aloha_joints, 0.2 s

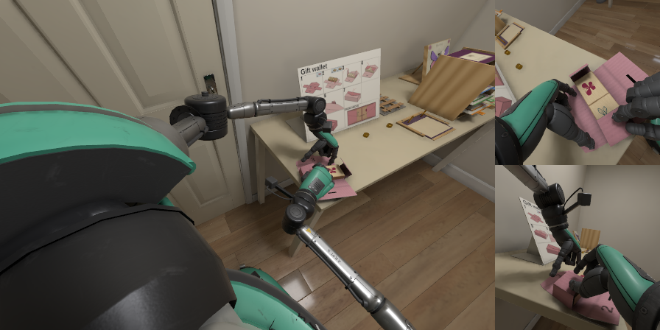R joints 40 3 -83 86 -48 -72 118, 486 174 62, 68 40 -62, 73 -29 62, 6, tips 15 31 125, 16 62 126, 6 44 75, -9 40 66, -22 39 60. L joints 75 39 -80 65 95 -62 -20, 572 187 27, -32 3 -95, -68 69 25, 67, tips 15 13 123, 15 -97 125, 7 -43 75, -10 -40 66, -21 -39 60. Torso joints 264. Base. Head 45 45. Camera 101 57 515, 43 50 -75, 70 -71 -7
[1.305, 0.675, -1.401, 1.136, 1.664, -1.082, -0.352, 0.70, 0.015, 0.013, 0.123, 0.015, -0.097, 0.125, 0.007, -0.043, 0.075, -0.010, -0.040, 0.066, -0.021, -0.039, 0.060, 0.705, 0.049, -1.449, 1.505, -0.844, -1.259, 2.068, 0.07, 0.015, 0.031, 0.125, 0.016, 0.062, 0.126, 0.006, 0.044, 0.075, -0.009, 0.040, 0.066, -0.022, 0.039, 0.060, 0.264, 0.000, 0.000, 0.000, 0.780, 0.782]

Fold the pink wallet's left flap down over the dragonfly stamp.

[1.305, 0.667, -1.408, 1.124, 1.660, -1.090, -0.348, 0.69, 0.015, 0.013, 0.123, 0.015, -0.095, 0.126, 0.007, -0.043, 0.075, -0.010, -0.040, 0.066, -0.021, -0.039, 0.060, 0.670, 0.021, -1.428, 1.452, -0.894, -1.286, 2.183, 0.07, 0.015, 0.032, 0.125, 0.015, 0.062, 0.126, 0.006, 0.044, 0.075, -0.009, 0.040, 0.067, -0.021, 0.039, 0.060, 0.264, 0.000, 0.000, 0.000, 0.778, 0.781]
